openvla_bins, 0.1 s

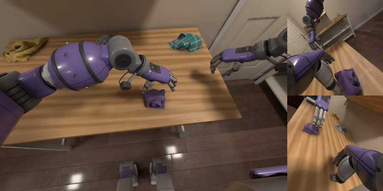R 335 -103 523, 0 46 89, -87 -44 23, 29, tips 15 25 124, 21 69 125, 4 69 125, -12 70 121. L 59 -23 477, 7 45 89, -99 11 2, 96, tips 15 12 123, 21 -106 124, 4 -107 126, -13 -107 122. Base. Head -6 63. Camera 1301, 0 -45 -89

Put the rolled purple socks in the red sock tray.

128 128 128 128 128 128 78 128 128 128 128 128 128 128 128 128 128 128 128 128 131 131 128 128 128 255 128 128 128 128 128 128 128 128 128 128 128 128 128 128 128 128 128
